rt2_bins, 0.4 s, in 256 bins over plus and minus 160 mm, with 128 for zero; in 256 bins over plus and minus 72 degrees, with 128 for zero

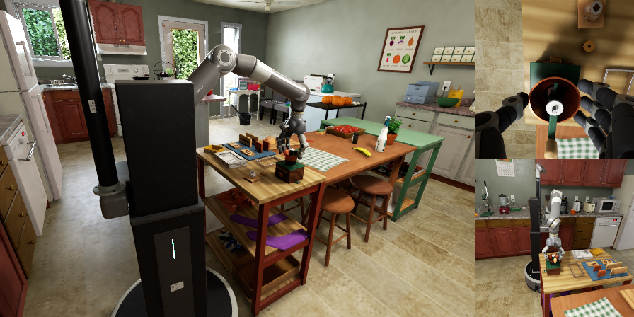R 95 -648 950, 2 0 -100, 99 17 2, 83, tips 0 -55 176, 30 46 178, 0 52 178, -30 45 178. Base. Camera -796 77 1362, 83 -40 -38, -42 -91 3

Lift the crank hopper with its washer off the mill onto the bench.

0 128 128 139 128 128 128 144 128 136 127 128 121 127 128 120 127 128 121 127 128 128 128
